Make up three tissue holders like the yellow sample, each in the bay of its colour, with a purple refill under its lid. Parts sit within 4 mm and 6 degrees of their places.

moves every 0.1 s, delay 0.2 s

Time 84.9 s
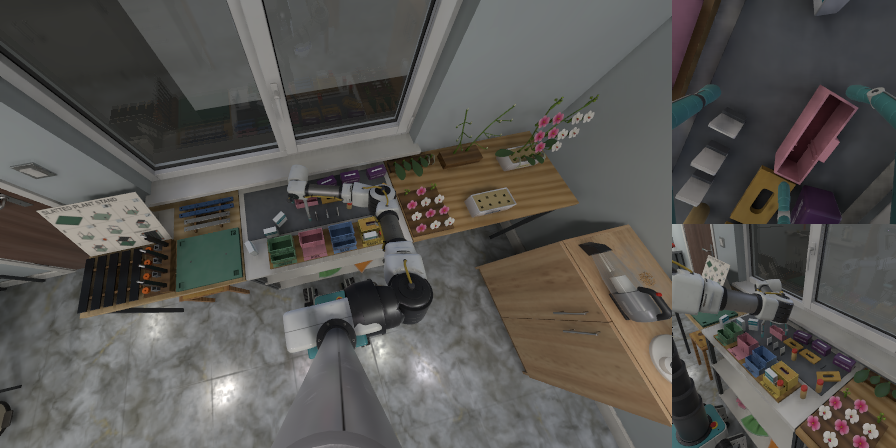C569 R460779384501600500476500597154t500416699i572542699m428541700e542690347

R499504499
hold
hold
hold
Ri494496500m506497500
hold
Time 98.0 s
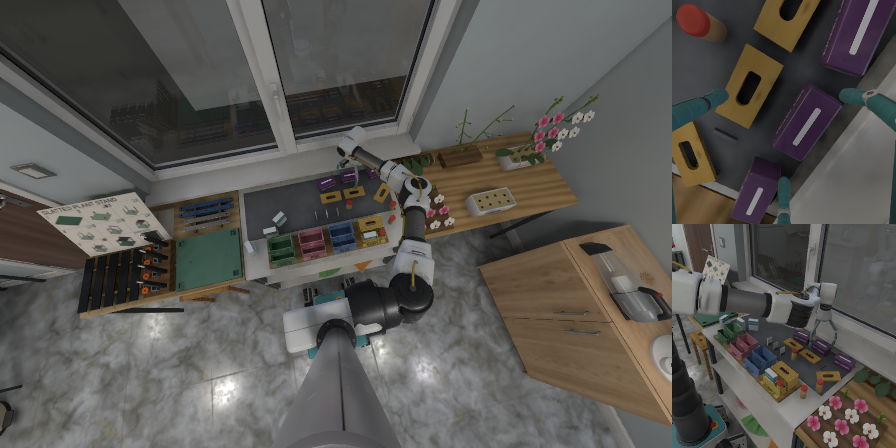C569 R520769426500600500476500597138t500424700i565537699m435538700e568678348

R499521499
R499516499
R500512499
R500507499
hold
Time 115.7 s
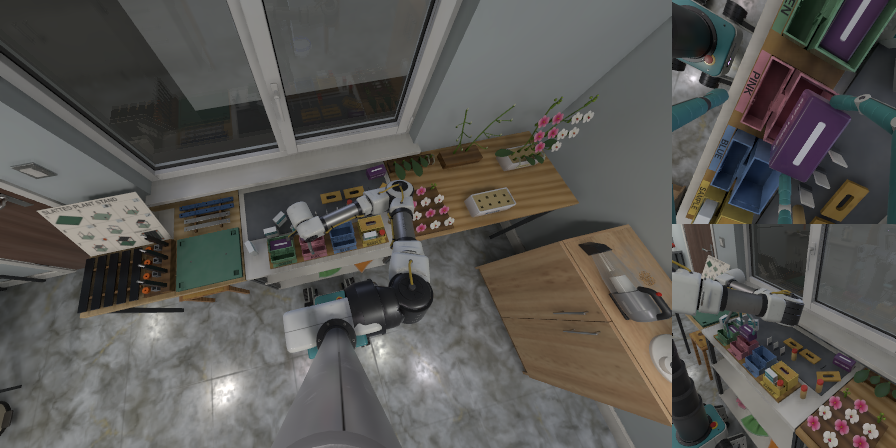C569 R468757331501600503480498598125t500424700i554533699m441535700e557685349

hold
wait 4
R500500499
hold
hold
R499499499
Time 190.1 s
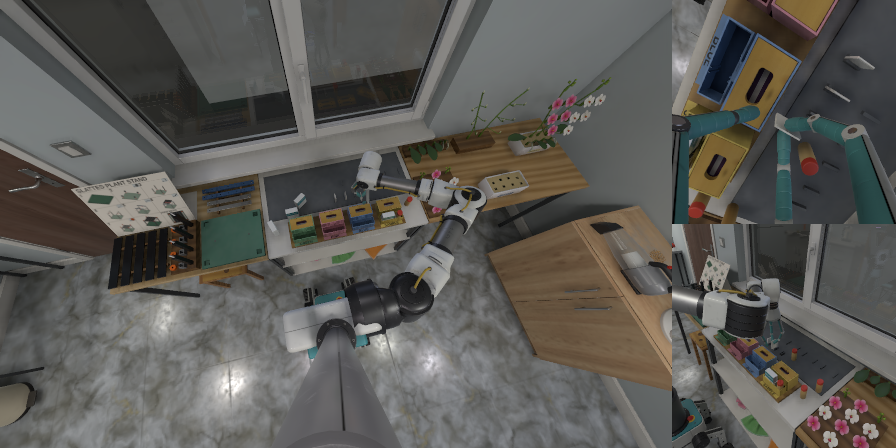C569 R533756384498600505475495597021t500462699i507504699m495503699e609666329

R516509443502500501500
R510517459502499501500
R506523473502499501500
R503523485e507504490
R501520491
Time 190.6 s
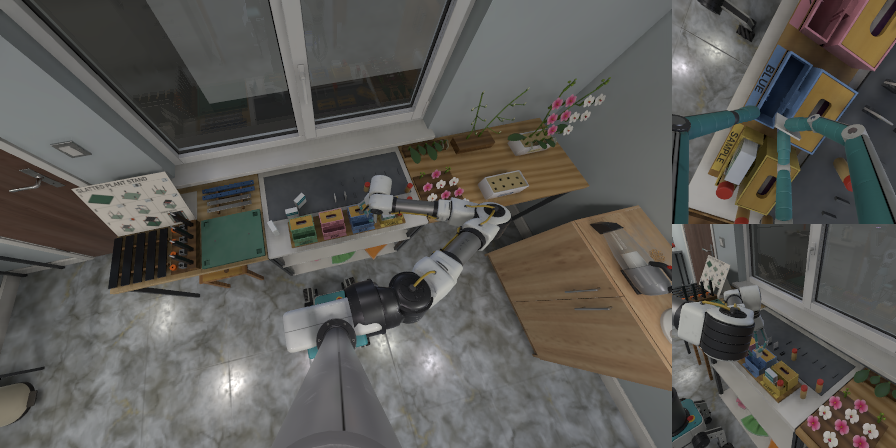C569 R539761363496600508475491596021t500462699i507504699m495503699e620667317

R500513496
hold
hold
hold
hold
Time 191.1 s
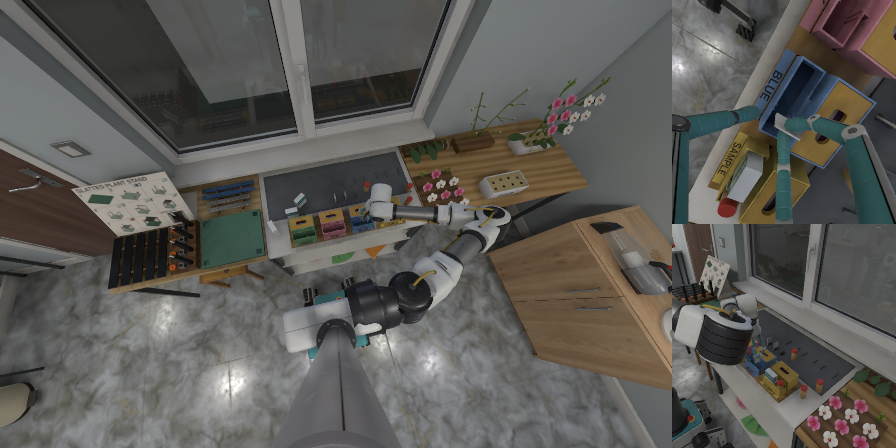C569 R540765362496600509475491596021t500462699i507504699m495503699e621668316

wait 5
R499499499500500501500
R499501499500500502500
R500503498499500503500
R500504498499499504500
R500505498
R499506498
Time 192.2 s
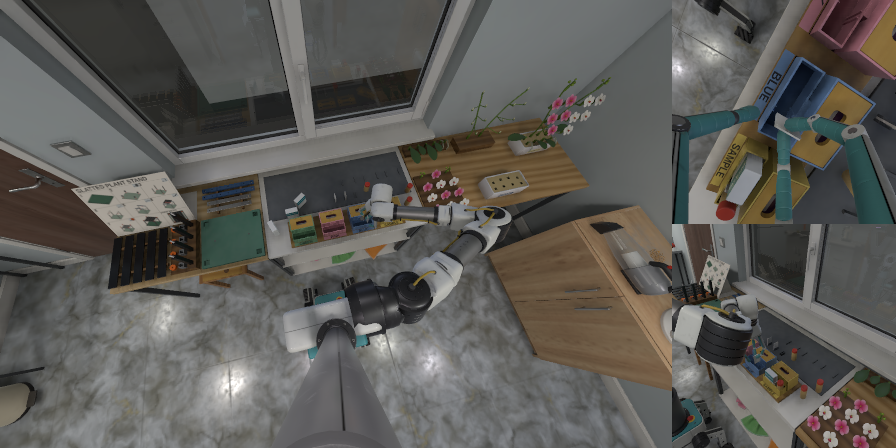C569 R539766362494599508475491596021t500462699i507504699m495503699e622668315

R499506498
R499504497
R499503498499500500500
R499503499497500500500
R499504501496500499500
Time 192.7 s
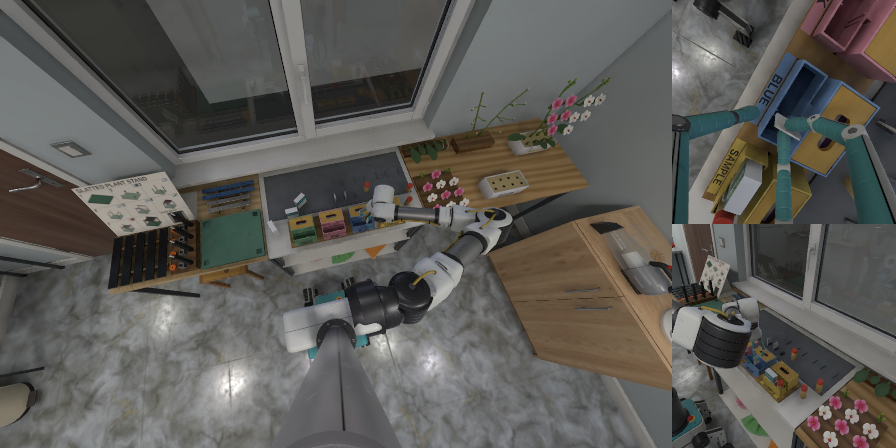C569 R539768361492599508474490596021t500462699i507504699m495503699e622668314

R498504502495500499500
R498505503495500499500
R498505503495500499500
R499505502495500499500
R499505501
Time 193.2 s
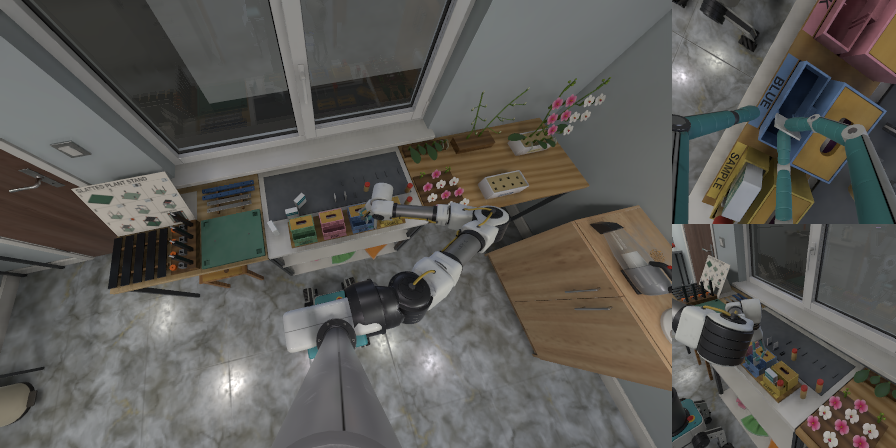C569 R539771362493600501474497597021t500462699i507504699m495503699e620669317

R499506500
R499506499
R499507499
R499507499
R499507499
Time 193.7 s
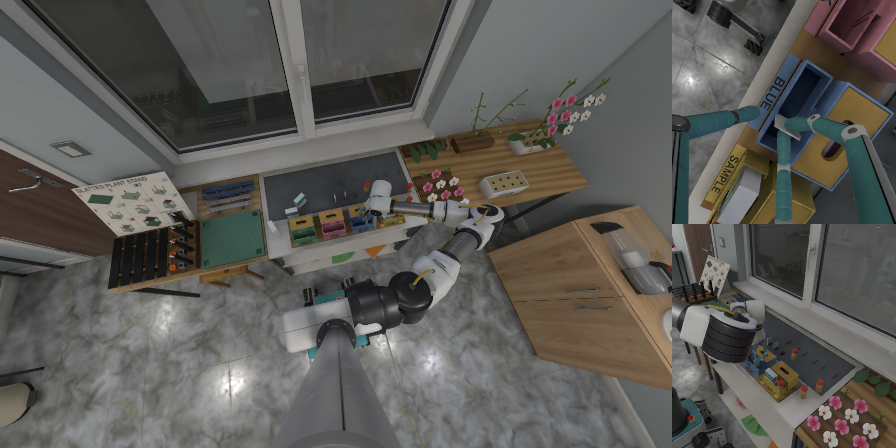C569 R539773362493600498474500597021t500462699i507504699m495503699e618670319

R499506499
R500506499
R500506499
R500506499
R499506499
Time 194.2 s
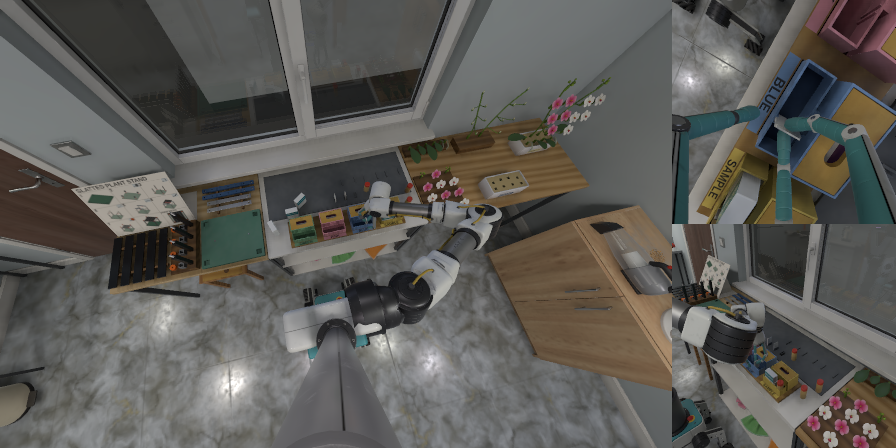C569 R539776362493600498474500597021t500462699i507504699m495503699e617671319

R499505499
hold
hold
hold
hold
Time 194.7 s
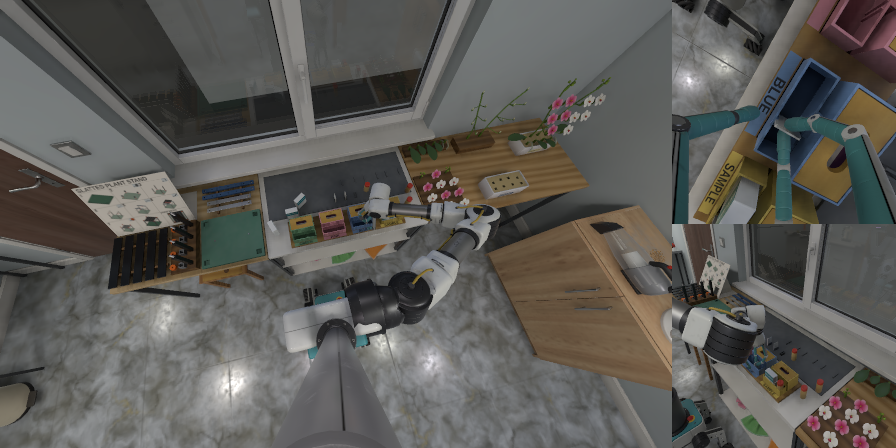C569 R539778362493600498474500597021t500462699i507504699m495503699e617672319

Ri505503500m496502499
Ri504502499
Ri504502499
Ri503502500m494504500
Rm497502501
Ri500500501
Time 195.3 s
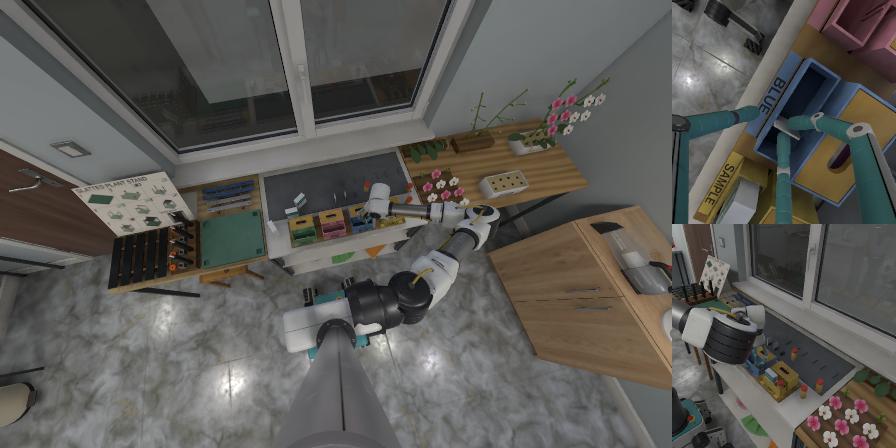C569 R539778362493600498474500597027t500462699i511506698m491505698e617672319

hold
hold
Rm501500501
hold
hold
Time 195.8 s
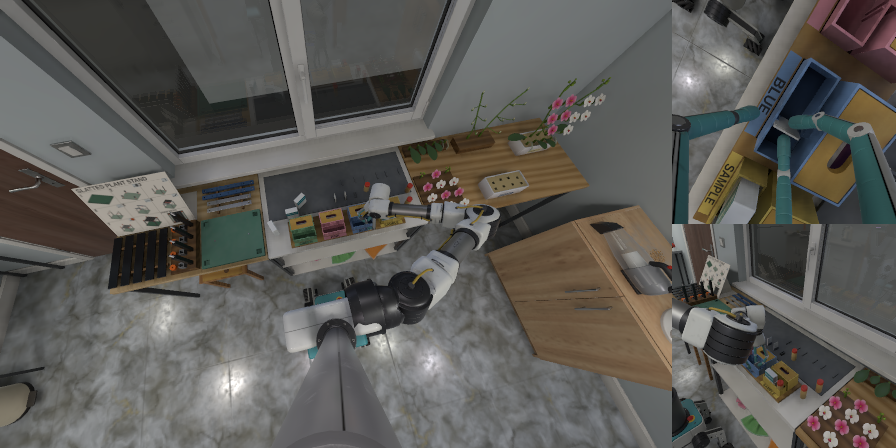C569 R539778362493600498474500597030t500462699i511506700m488507699e617672319

hold
hold
R499491499
R498481500
R494468506
R488461515501500499500e495485510
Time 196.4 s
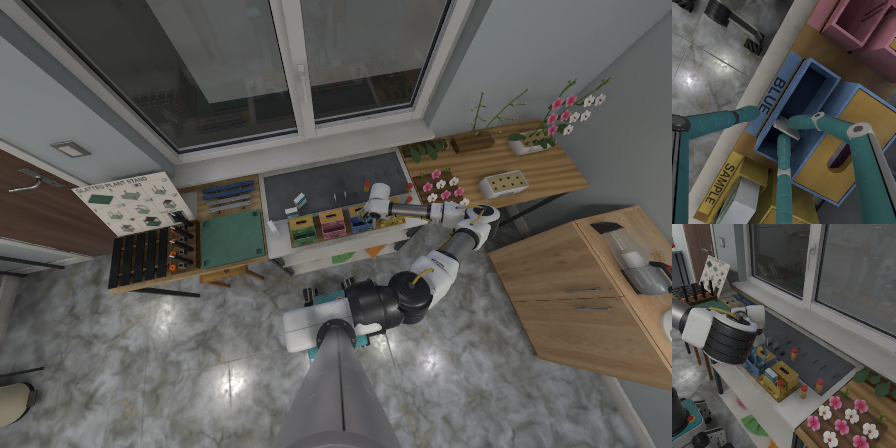C569 R539777362493600498474500597029t500462699i511506700m489507700e617672319

R478464530501501498500
R469473543
R462485552500501497500
R459493557
R458499558501500497500
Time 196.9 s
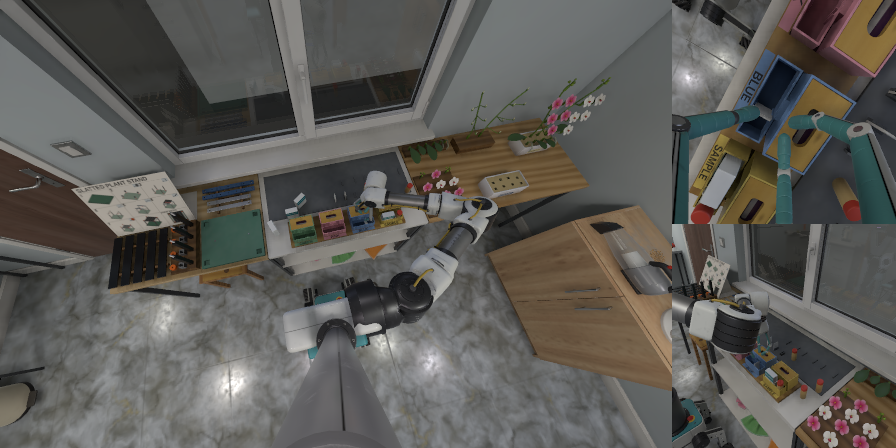C569 R531766374495600499475500597029t500462699i511506700m489507700e610669328

R458503558501501497500
R460506555e444507534
R464508550501501498500e446507529
R472511538e457505521
R481512526502500498500e468506514
